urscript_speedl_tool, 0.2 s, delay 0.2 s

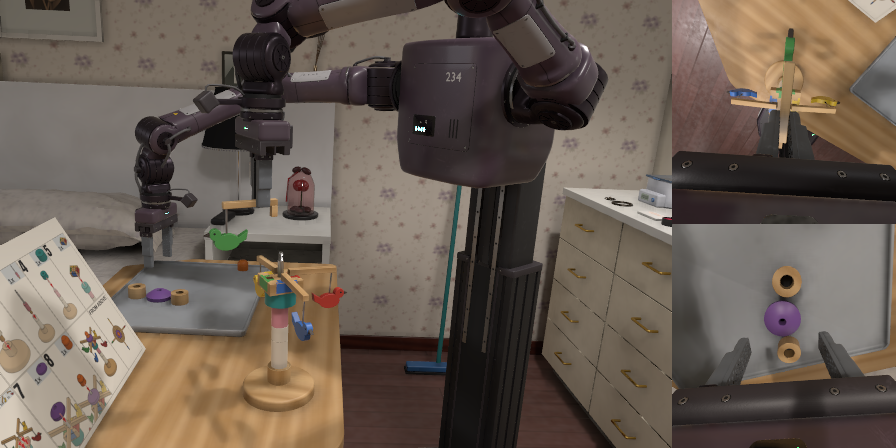R -398 407 1194, 0 100 0, -19 0 -98, 74. L -108 175 811, 0 100 0, -48 0 88, 9. Base. Camera 520, 1 25 97, 100 -4 0

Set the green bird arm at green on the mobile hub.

speedl(in_tool([0.000, 0.000, 0.000, 0.00, 0.00, 0.00]), a=5) # right
rq_move(83) # right
speedl(in_tool([0.001, 0.003, 0.032, 0.00, 0.00, 0.00]), a=5) # left
rq_move(255) # left
set_base([0.000, 0.000, 0.00])
